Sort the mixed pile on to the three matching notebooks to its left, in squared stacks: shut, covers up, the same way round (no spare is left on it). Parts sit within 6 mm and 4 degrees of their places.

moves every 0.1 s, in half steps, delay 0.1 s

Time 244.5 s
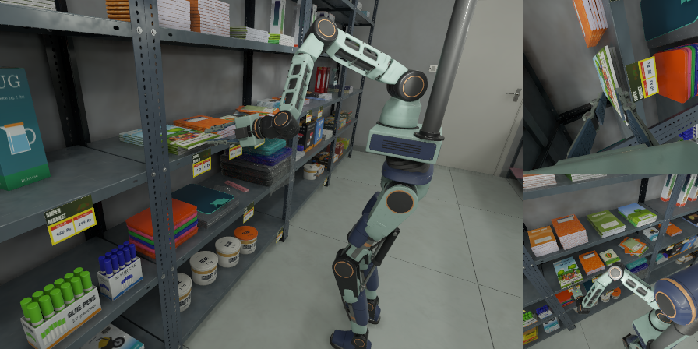C522 R463567490415527545524596487024e550483511

R478500500
R471500512
R466500518
R465500520
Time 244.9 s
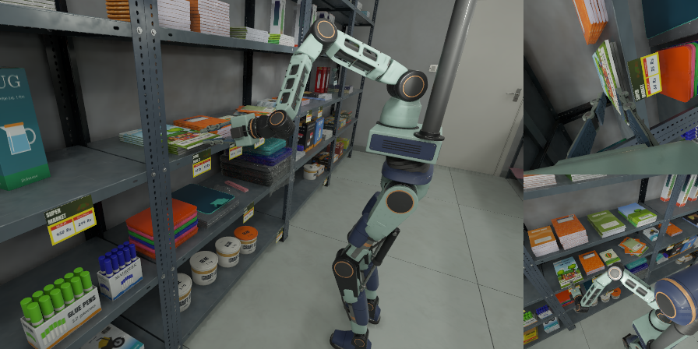C522 R458567491415528545524596487024e549484512

R466500518500502500500
R467500517
R482500509
R495500504
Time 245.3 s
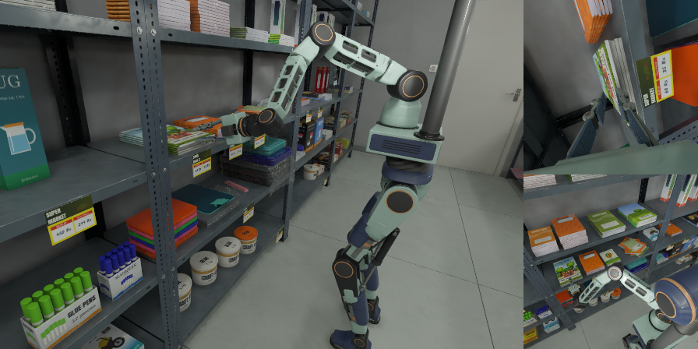C522 R450567495416528546524596487024e548486513

hold
hold
R532488509502500504500
R562478522503500507476
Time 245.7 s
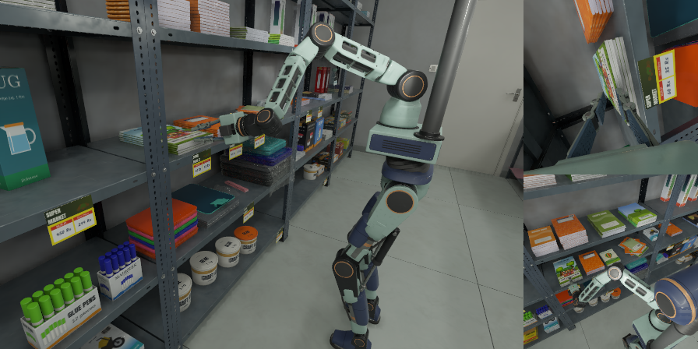C522 R451567495415527546524596487024e549484513

R564480552504502508500
R553492583506504509500
R548500597507504512500
R548500597507504512500
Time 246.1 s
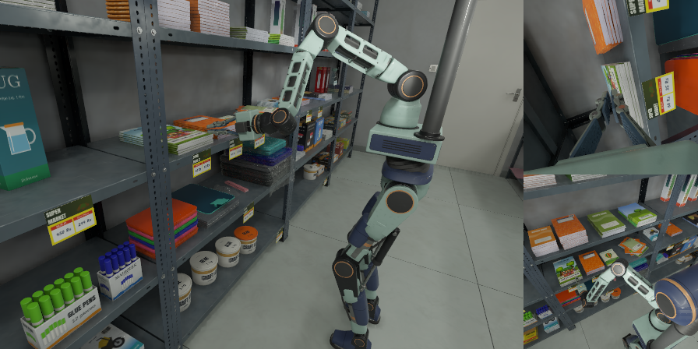C522 R464564508414520547518598490000e552478521

R548498594507504512500
R548498597507506512500
R548498594507506512500
R546498593508504510500
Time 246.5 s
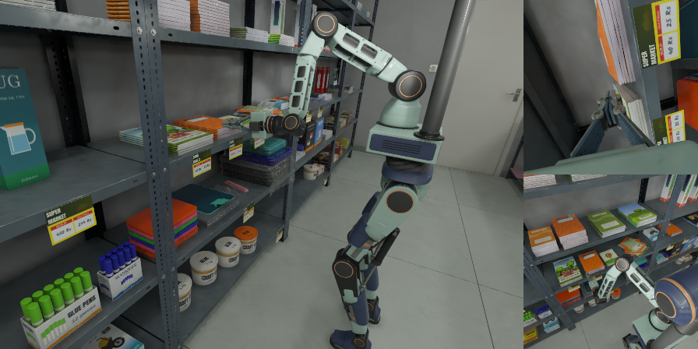C522 R475563529414510550509599494000e554477529

R547498596508504510500
R548496594506504509500
R549496593504504508500
R549492595504504508500
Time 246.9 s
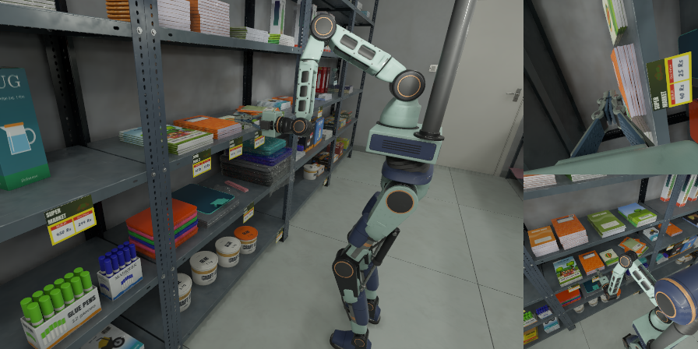C522 R486562550414502551501600499000e556477539

R548492594504504505500
R548492594502504504500
R546490593502504504500
R548490594
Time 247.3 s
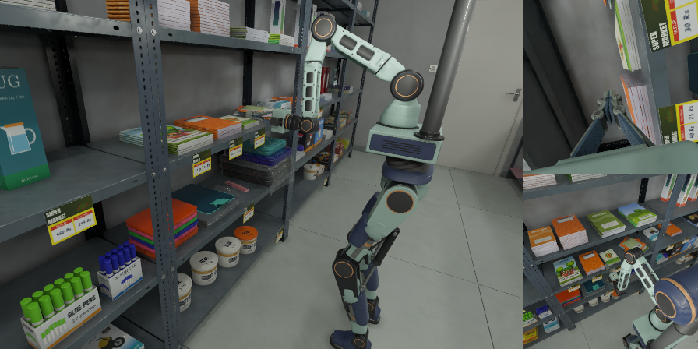C522 R496560570415497553498600501000e561475549

R548490594500504500500
R549488593
R548488594499504497500
R548488594
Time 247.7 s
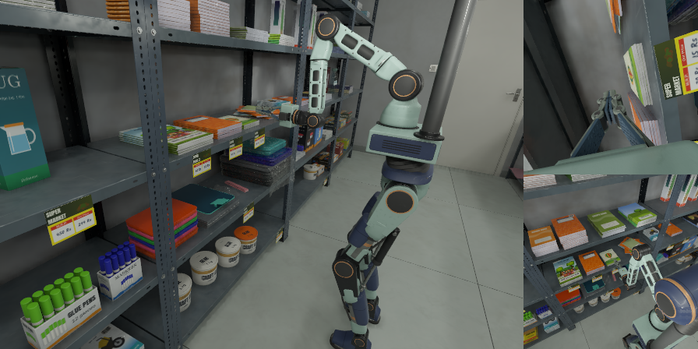C522 R507558591417497555498600501000e569471559

R549484593498502496500e541472525
R549484593496504495500
R549482593497504493500
R549482595496504492500
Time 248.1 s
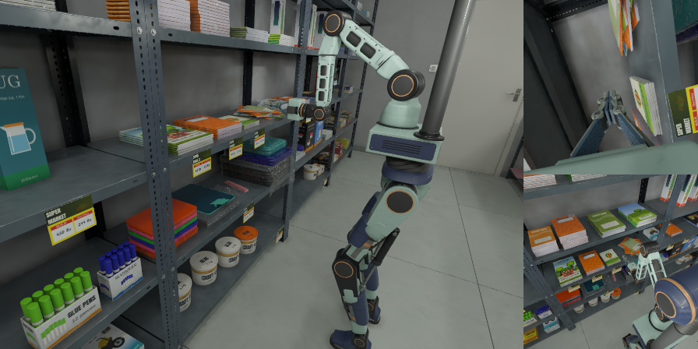C522 R517555611418501557501600499000e579465565

R549482593496502492500
R547484589496502492500
R547484592494504494500e536482512
R550482594494504494500
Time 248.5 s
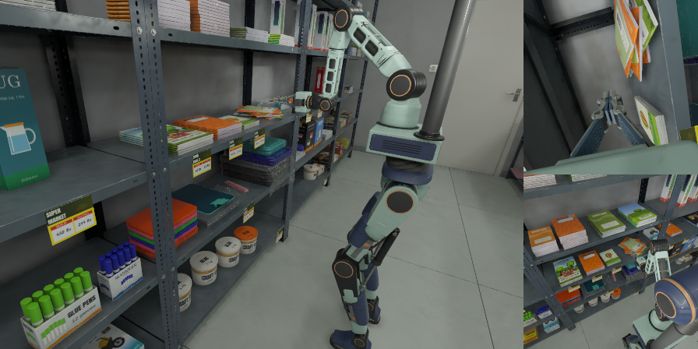C522 R528551632419508558506600496000e589460569

R549482593496504492500
R546484586496504492500
R528490552
R509496518
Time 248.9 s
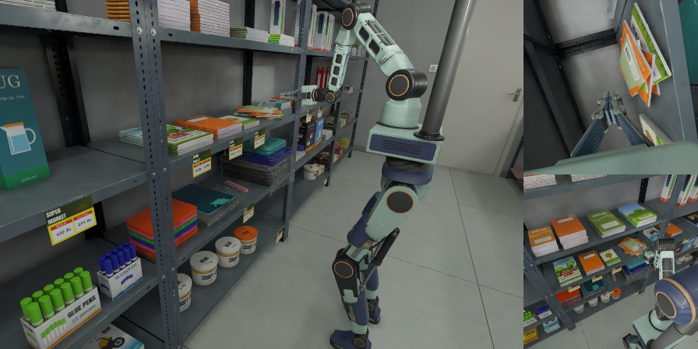C522 R538548651421513559511599492000e596458572

hold
hold
hold
hold
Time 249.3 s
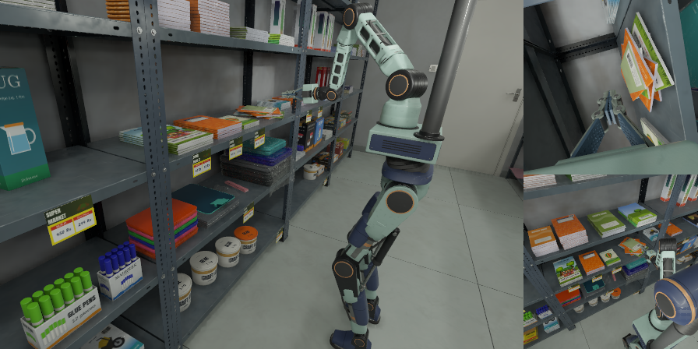C522 R538547652421514559511599492000e596458572

hold
R498500499
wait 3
R466516526496494492500
R431532553492488487500e477530516
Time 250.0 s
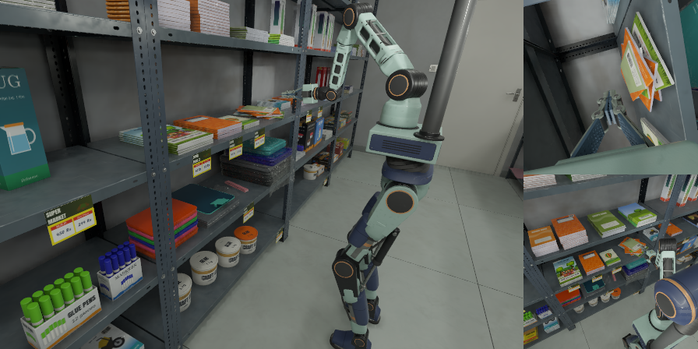C522 R537548652421515559512599491000e595459572

R417538563488486485500e472540520
R420536562489486483500
R422534563491488482500
R422536563492488483500
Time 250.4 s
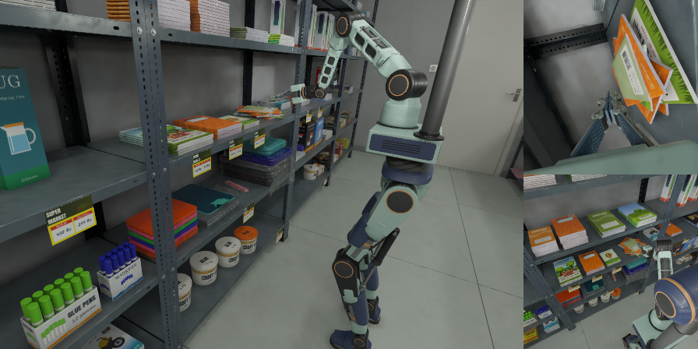C522 R519556666417528548524596486000e590470578

R421536560491488484500e476572532
R427538559491488484500e476582529
R448542542495492489500
R477546521499498494500
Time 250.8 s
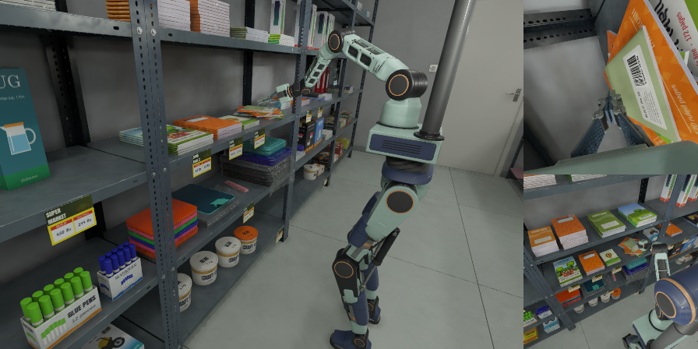C522 R502565678417541537537591483000e585487585

R509530497
R535512480
R549512473
R550512471
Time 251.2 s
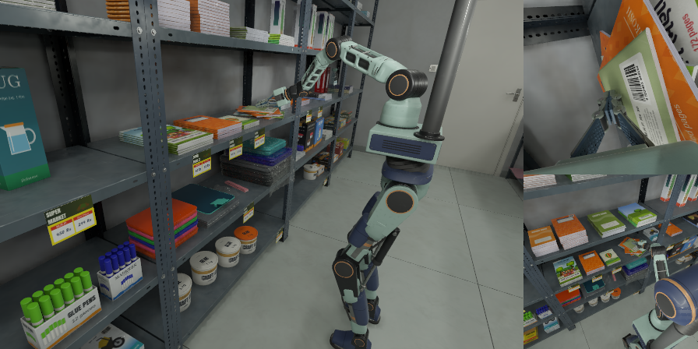C522 R505568677417541537538591484000e587485585

R552512472
R552512472
R552512472
R552514472
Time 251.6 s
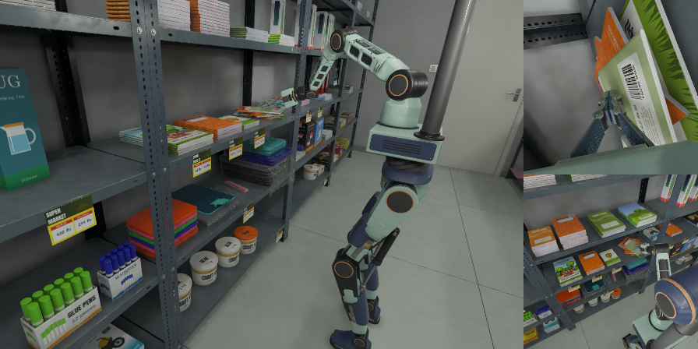C522 R515568671417541538537591483000e590478584

R553514471498498496500
R549512473e510478492
R533514483
hold
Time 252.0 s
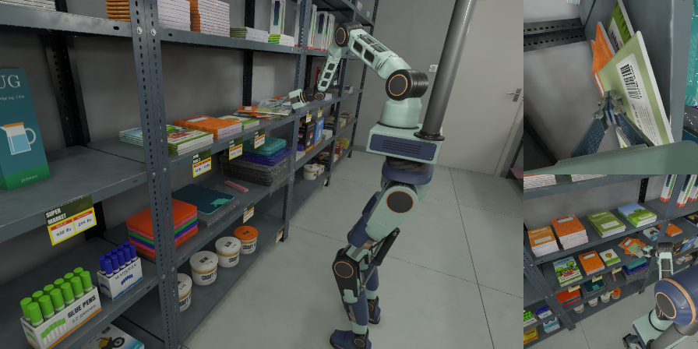C522 R525568666416540537537592484000e593473583

hold
R504512498
R504508498
R504486498
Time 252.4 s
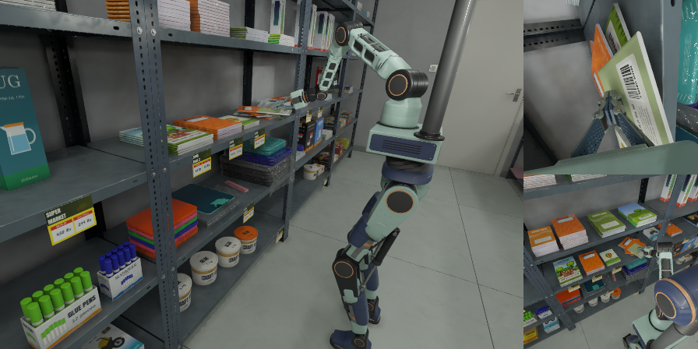C522 R525568666417541537537591484000e593473583

R512462496498498499524
R544462491505492511500
R582486485509484523500
R599500484510480528500
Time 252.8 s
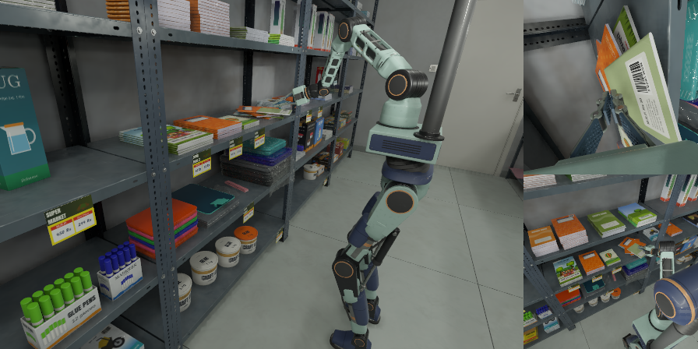C522 R532562664413536535534593487014e600471585

R599502482510480528500
R590506481509480530500
R582518485508482532500e555578554
R552544491507488529500
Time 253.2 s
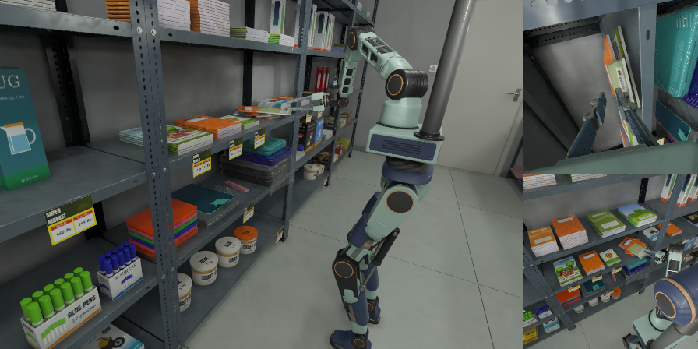C522 R553563660404514523514599497024e613482596

R514560497505494525500
R479544503502498516500
R460514509
R450500507
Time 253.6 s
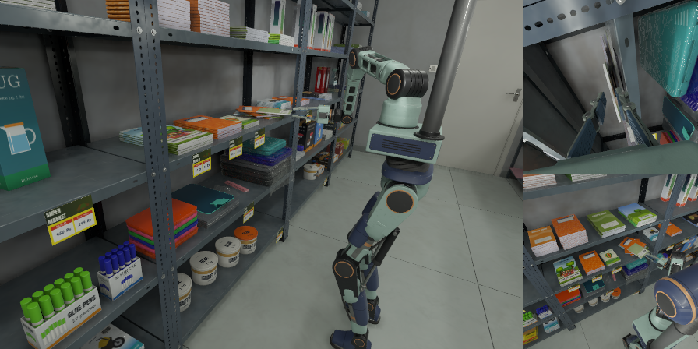C522 R554573660402500519500600500024e615497601

R453500509
R472500506
R492500502
hold
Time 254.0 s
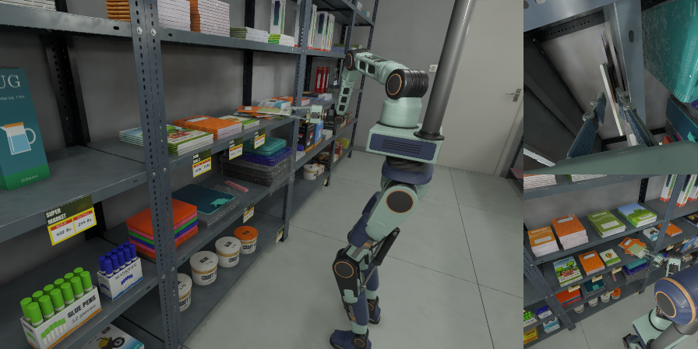C522 R546573662402500519500600500024e612498601

R502500501500500500476
hold
R500502500
hold
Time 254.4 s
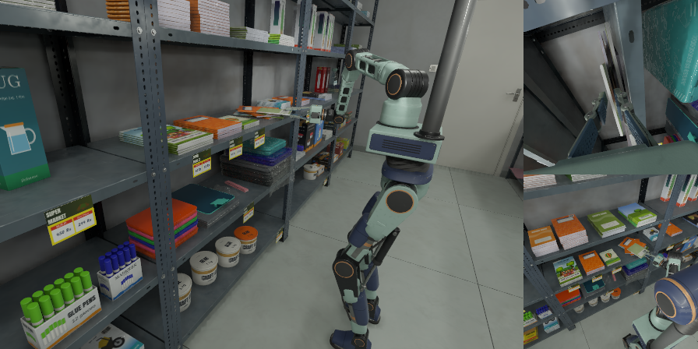C522 R546573662402500519500600500007e612498601

hold
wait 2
R500498500
R500492500
R500474500501500503500
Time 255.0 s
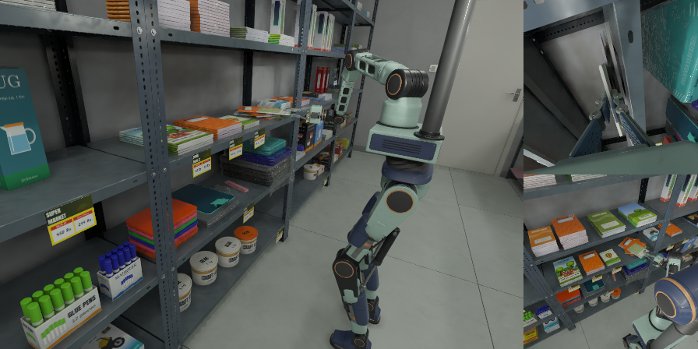C522 R546573662402500520500600500005e612497601

R500460500502500504500
R501472498
R501490498
hold
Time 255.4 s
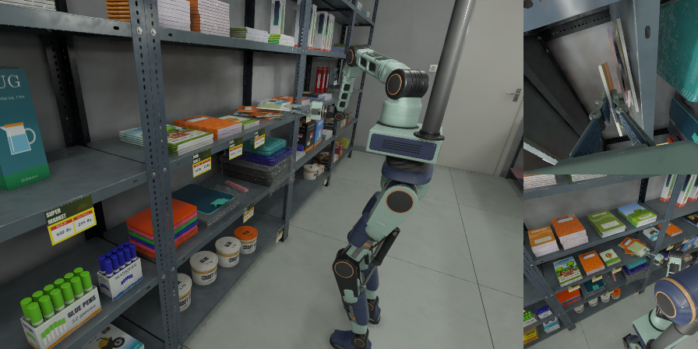C522 R546567661402499520499600501005e612493600

hold
hold
hold
R477490466498504499500
R456480430499508497500
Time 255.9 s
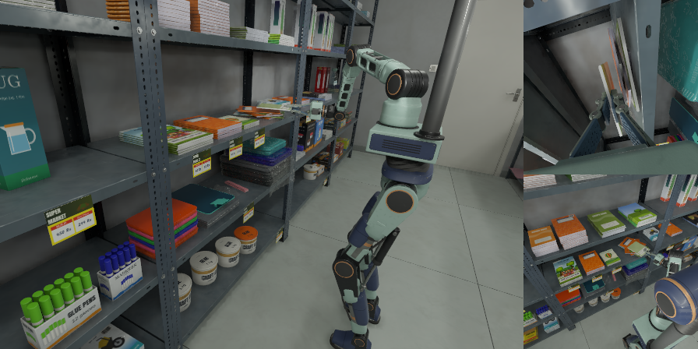C522 R544566659402499521499600500005e611491599

R445474413498510496500
R447476417498508496500
R450478421499506497500e463444458
R449478418499506497500
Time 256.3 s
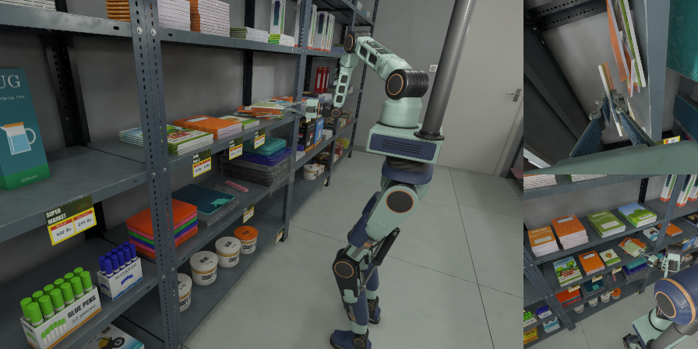C522 R534561643404502529502600499005e603476590

R447476417499506497500
R447476417500508500500
R449476418499508502500
R447476417501506503500
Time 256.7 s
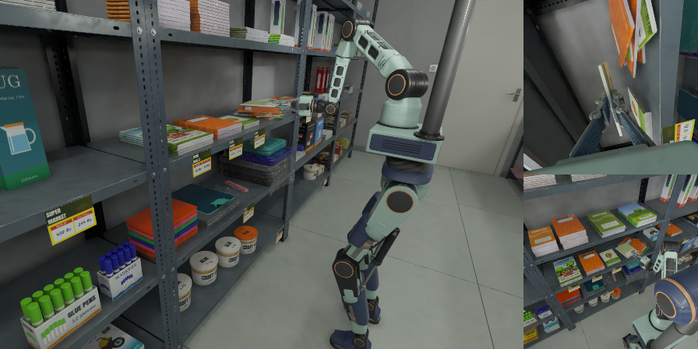C522 R522556623407504536504600498005e597467580

R449476418501506503500e463478458
R451478419501508506500
R449476418503508507500
R449476418501508506500
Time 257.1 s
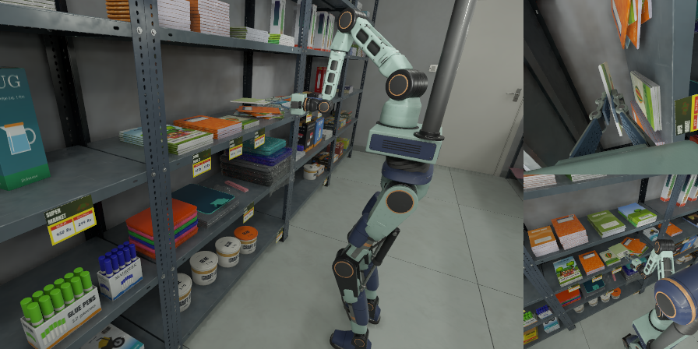C522 R512551607409502542502600499005e589463572

R449476418501508506500
R453478426509506501500
R471486454540504483500
R491496484574502465500
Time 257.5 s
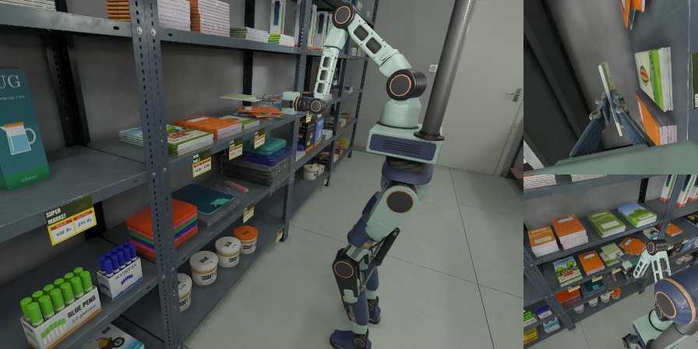C522 R502546590412499547502600506005e581461562

R500500500588502455500
R499500502590504452500e466494443
R500500500590504452500
R501500498589502453500
